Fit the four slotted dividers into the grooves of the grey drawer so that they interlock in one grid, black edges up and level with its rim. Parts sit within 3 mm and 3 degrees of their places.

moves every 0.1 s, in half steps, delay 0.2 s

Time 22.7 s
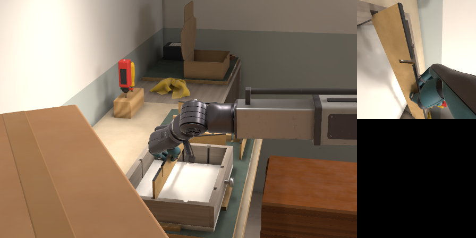C520 R493656592523573564403511522001t516539623i522555621m504554621r491531578l482532571e533612552

R500502500
R500512500
R500522498502500500500
R500526498
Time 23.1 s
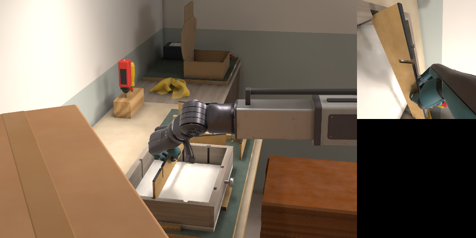C520 R493657592523574564403511522001t516539623i522555621m504554621r491531578l482532571e533613552

R500528500
R498530502
R498528502
R500526500
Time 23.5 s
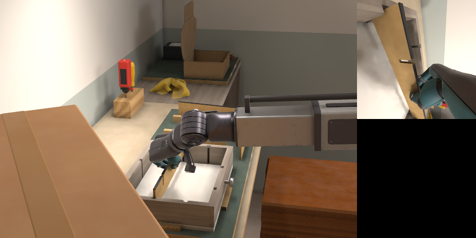C520 R493663592523573564403511523001t516539623i522555621m504554621r491531578l482532571e533618551

R500524500
hold
R500504500
hold
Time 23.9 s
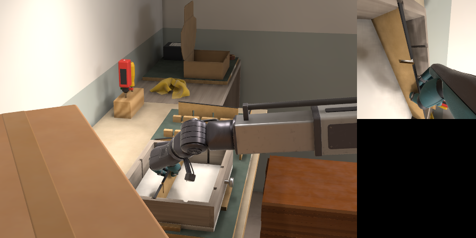C520 R493668592523573564403511523001t516539623i522555621m504554621r491531578l482532571e533623551

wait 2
Rt497491500i499504501m500504500
Rt498492499m501504500
Rt499493499m501504500
Rt499491500i499504501m501504500
R498500502t499496500i500504501m500505500
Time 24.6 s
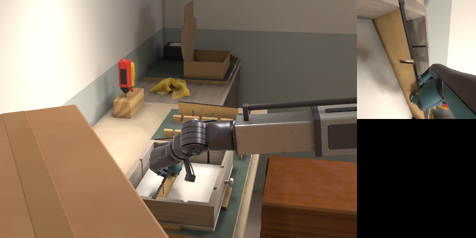C520 R493669592523573564403511523010t514533622i521558622m505557621r491531578l482532571e533623551

Rt498499500m499506501
Rt499502500i501504501
Ri501504501
Rm500501501
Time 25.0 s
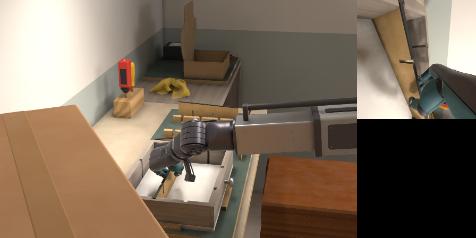C520 R493669592523573564403511523019t513528622i520562623m505562621r491531578l482532571e533623551

Ri500504501
Ri500504501
hold
R500496500i500502500
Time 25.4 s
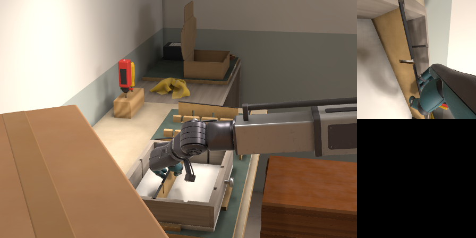C520 R493668592523573564403511523021t513530622i521567623m504565623r491531578l482532571e533623551

R500474500
R501448504
R515432523
R531434544
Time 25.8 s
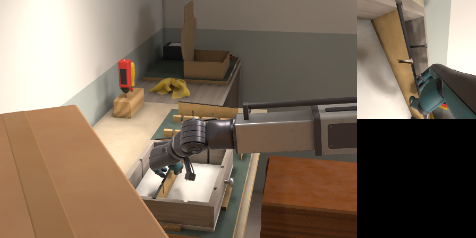C520 R493666592523573564403511522022t513530622i521569624m504565623r491531578l482532571e533621551

R548456565502500502500
R558482580
R561496587
R561500587502500500500
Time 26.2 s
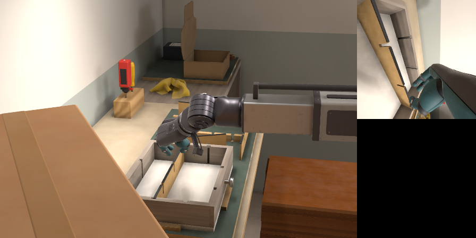C520 R499653601522573564403510522022t513530622i521570624m504565623r491531578l482532571e540610559

R562500589502500502500
R563500587
R561500585502500500500
R561500585502500500500
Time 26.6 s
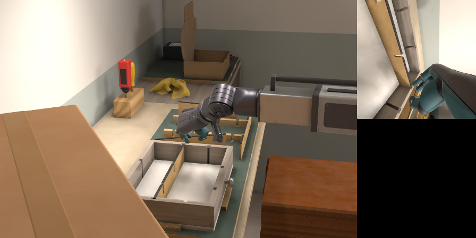C520 R513653620521573565403509522022t513530622i521570624m504565623r491531578l482532571e553610574

R561500585502500502500
R563500587
R563500587502500500500
R563500587502500500500
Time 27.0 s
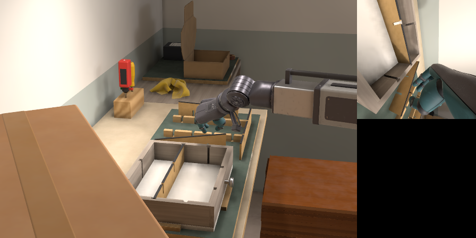C520 R527653639520573565403507522022t513530622i521570624m504565623r491531578l482532571e565610590

R561500585502500502500
R561500585
R561502585502500500500
R561506585
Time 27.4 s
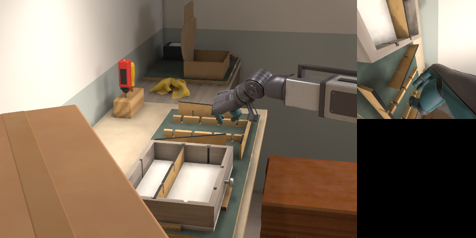C520 R541653659519573566403506521022t513530622i521570624m504565623r491531578l482532571e577611605

R557516582502500502500
R553526574
R536534553502500500500
R519536530
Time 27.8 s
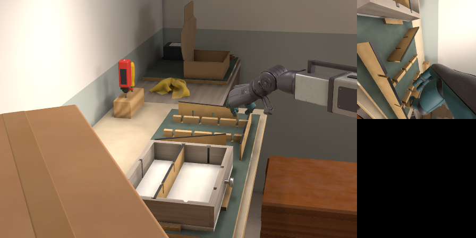C520 R554654677518573566402504521022t513530622i521570624m504565623r491531578l482532571e588613621

R508524511
hold
hold
hold
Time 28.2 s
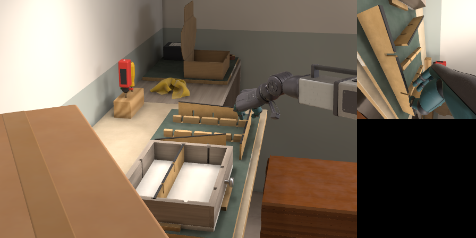C520 R560661686517572567402504521022t513530622i521570624m504565623r491531578l482532571e593618628

hold
hold
hold
R496500497
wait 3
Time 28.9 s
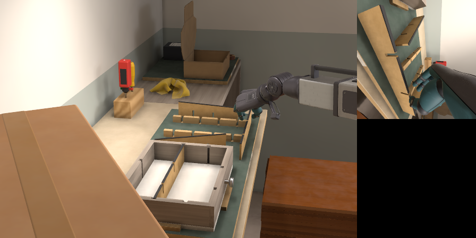C520 R560661685517572567402504521022t513530622i521570624m504565623r491531578l482532571e593618628

R492512501
R488524502
R489532502
R494536501
R498534500
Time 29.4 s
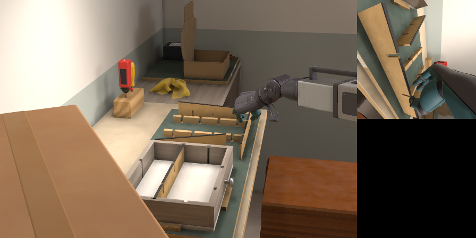C520 R559664686518572567402504521022t513530622i521570624m504565623r491531578l482532571e592621628

R498528498
R498516498
hold
hold
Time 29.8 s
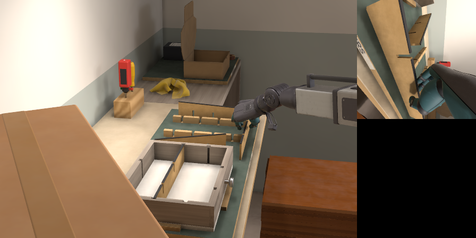C520 R559672686517572567402504521022t513530622i521570624m504565623r491531578l482532571e591627628

hold
Rt501511499i500494499m500495500
Ri500491499
Rt501510499i500491498m500495499
Ri500491498m500494498
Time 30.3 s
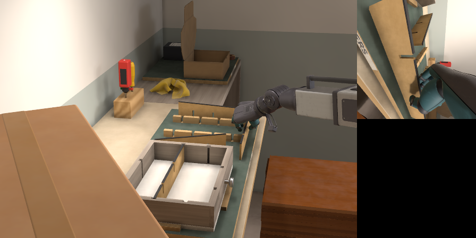C520 R559672686517572567402504521015t513535622i521566623m504563623r491531578l482532571e591627628

Ri500491498m500493498
Rt501504499i500494498
Rt501507498i500493498m500494498
Rt502511496i499491497m500493497
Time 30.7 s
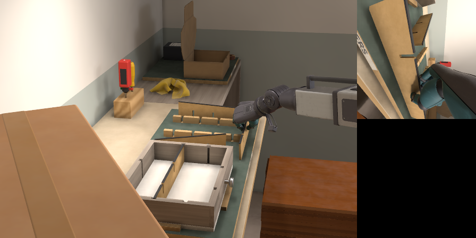C520 R559672686517572567402504521003t514539622i521557622m504557622r491531578l482532571e591627628

Rt503514495i499492497m500493497
Rt503515495i499492497m500492496
Rt503517494i499491497m501492496
hold
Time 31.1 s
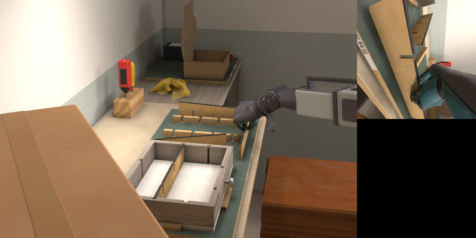C520 R559672686517572567402504521001t514539622i521555621m503555621r491531578l482532571e591627628

R498498500
R498486500
R498468500
R498446498
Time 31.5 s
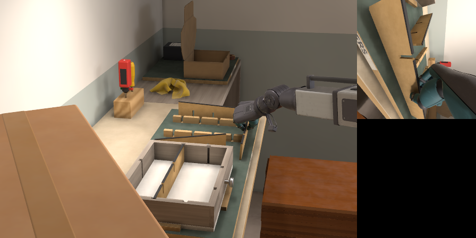C520 R559671686517572567402504521001t515539623i521555621m504555621r491531578l482532571e591627628

R498430498
R498422500
R498422500
R498436500
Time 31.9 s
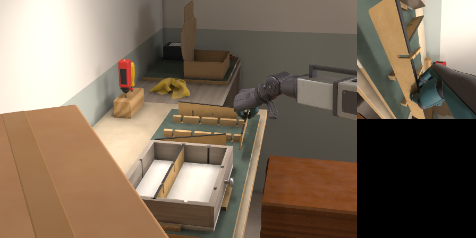C520 R559659686517572567402504521001t515539623i521556621m504554621r491531578l482532571e592618628

R498454500
R498474500
hold
hold
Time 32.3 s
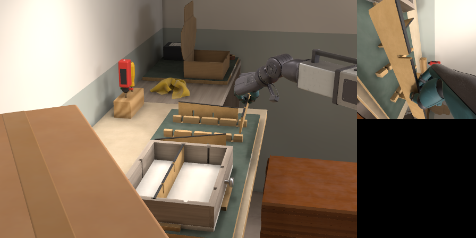C520 R559646686517572567402504521001t515539623i521556621m504554621r491531578l482532571e592606628

hold
hold
R487492478
R475486455
R465488431498500498500
